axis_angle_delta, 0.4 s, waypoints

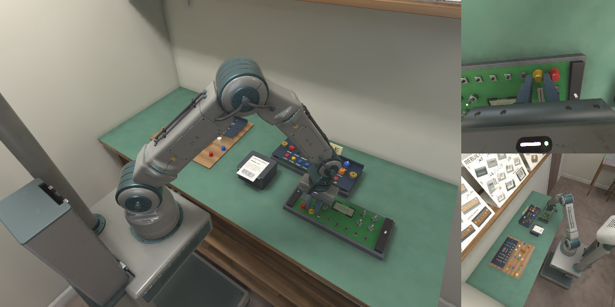R 414 -366 58, 0 1 -100, 1 100 1, 19. Base. Camera -137 -483 820, 56 46 -69, 59 -81 -6

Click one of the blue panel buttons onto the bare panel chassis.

position: 1.3 6.1 4.0; gripper: 2.2
base: 0.0 0.0 0.0
